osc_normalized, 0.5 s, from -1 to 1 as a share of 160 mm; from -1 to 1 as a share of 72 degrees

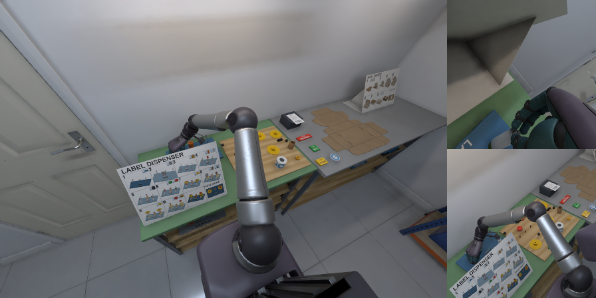R 607 168 93, 4 21 -98, -31 93 19, 4, tips 15 37 124, 23 56 125, 6 57 125, -10 40 66, -21 39 60. Base. Camera 16 124 763, 62 -25 -75, -37 -93 0

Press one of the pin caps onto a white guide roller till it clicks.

[0.005, -0.001, 0.014, 0.000, 0.000, 0.000, 0.95, 0.000, 0.000, 0.000, 0.000, 0.000, 0.000, 0.000, 0.000, 0.000, 0.000, 0.000, 0.000, 0.000, 0.000, 0.000, 0.000, 0.000, 0.000]
